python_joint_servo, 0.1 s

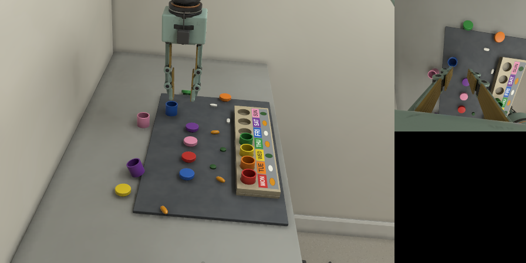R joints 8 43 93 0 45 49, 849 -109 103, -2 0 -100, -84 -55 2, 50. Torso joints 145. Base. Camera 103 904 766, 47 -70 -54, -80 -59 7
arm.servo_j([0.132, 0.759, 1.630, -0.002, 0.777, 0.858])
arm.gripper.move(0.050)
torso.move(0.145)
base.move(0.000, 0.000, 0.000)

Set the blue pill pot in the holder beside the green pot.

arm.servo_j([0.129, 0.801, 1.564, 0.000, 0.779, 0.860])
